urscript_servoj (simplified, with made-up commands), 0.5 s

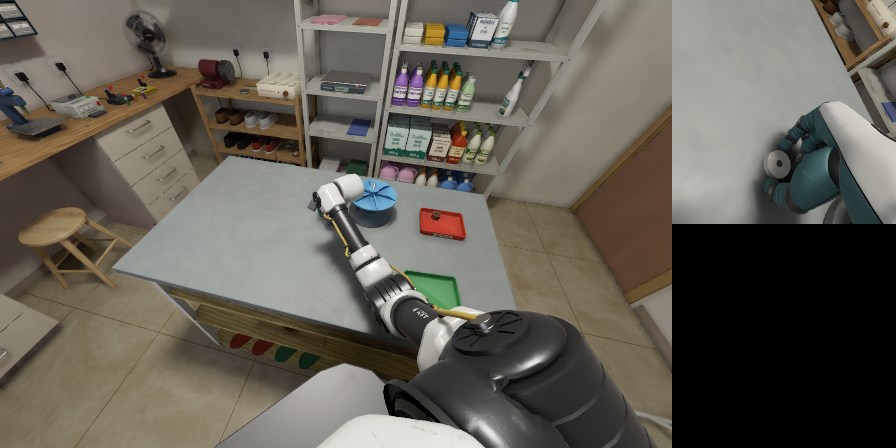R joints 30 17 80 17 -72 -3, 592 -350 856, 0 -1 -100, 100 -1 0, 21, tips 16 22 124, 15 72 125, 6 43 74, -10 40 66, -22 39 59. Torso joints 358. Base. Head -33 45. Camera 75 -48 1460, 57 -38 -73, -54 -84 1
servoj([0.5236, 0.2898, 1.4037, 0.2911, -1.2601, -0.0471])
rq_move(199)
set_thumb([0.016, 0.022, 0.124])
set_index([0.015, 0.072, 0.125])
set_middle([0.006, 0.043, 0.074])
set_ring([-0.010, 0.040, 0.066])
set_little([-0.022, 0.039, 0.059])
set_torso([0.358])
set_base([0.000, 0.000, 0.0000])
set_head([-0.5756, 0.7838])

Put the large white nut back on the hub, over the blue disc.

servoj([0.5246, 0.2870, 1.3915, 0.2895, -1.2485, -0.0501])
rq_move(220)
set_thumb([0.015, 0.031, 0.124])
set_index([0.015, 0.062, 0.125])
set_middle([0.006, 0.044, 0.073])
set_ring([-0.010, 0.040, 0.067])
set_base([0.000, 0.000, 0.0006])
